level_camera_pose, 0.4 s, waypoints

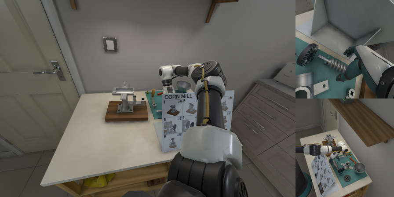R 197 464 534, 13 99 7, 22 4 -97, 82, tips 15 -2 125, 24 94 125, 7 95 125, -10 40 66, -21 39 60. Base. Head -52 34. Camera 549, 5 62 78, 100 -8 0
R549616384513599507522504403082t500500500i500500500m500500500r500500500l500500500 B500500500 E500500

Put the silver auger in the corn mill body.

R550623384512599508522505403070t500505500i500493500m500493500r500499499
